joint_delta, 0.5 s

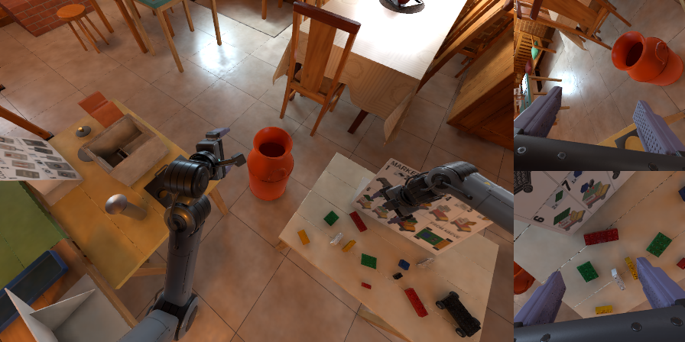R joints 63 74 -90 90 -65 -7 -5, 400 -503 228, 0 0 -100, -94 -35 0, 94. L joints 10 -4 -19 126 6 -85 97, 540 74 481, 74 -27 -61, -64 -2 -77, 94. Torso joints 591. Base. Camera 222 -3 964, 44 -2 -90, -5 -100 0

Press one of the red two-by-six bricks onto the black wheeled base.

R499502508503492500500500 L561495499514494427520500 T457 B500500500
